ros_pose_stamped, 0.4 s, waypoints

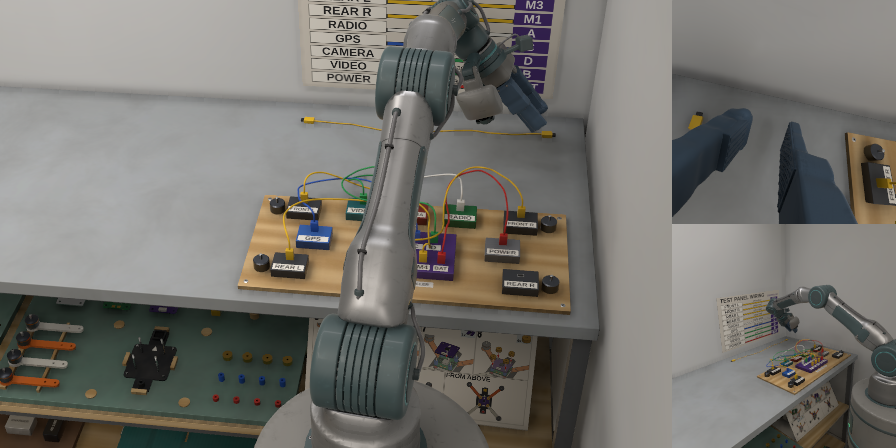R 576 -468 885, -38 -56 -74, -87 48 9, 31. Base. Camera -833 223 1964, 74 -16 -65, -24 -97 -3
pose: {position: {x: 0.5757, y: -0.4681, z: 0.8847}, orientation: {x: 0.486, y: -0.795, z: 0.149, w: 0.332}}
gripper: {position: 0.0310}
base: {forward: 0.0000, left: 0.0000, turn_left: 0.000}

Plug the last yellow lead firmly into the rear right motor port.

pose: {position: {x: 0.6424, y: -0.5248, z: 0.8360}, orientation: {x: 0.531, y: -0.652, z: 0.295, w: 0.453}}
